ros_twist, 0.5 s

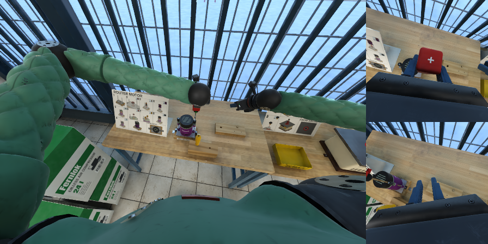R 597 -381 307, 65 18 -74, 26 -97 0, 23. L 618 -162 352, 65 -18 -74, -27 -96 0, 42. Base. Head -8 52. Camera 135 -16 807, 60 -8 -79, -14 -99 0

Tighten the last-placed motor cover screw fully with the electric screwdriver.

right_twist: {linear: {x: 0.001, y: -0.001, z: -0.001}, angular: {x: 0.00, y: 0.00, z: 0.00}}
right_gripper: {position: 0.023}
left_twist: {linear: {x: 0.007, y: 0.022, z: 0.040}, angular: {x: 0.01, y: 0.00, z: 0.07}}
left_gripper: {position: 0.032}
cmd_vel: {linear: {x: 0.000, y: 0.000}, angular: {z: 0.000}}
head: {pan: 0.00, tilt: 0.00}
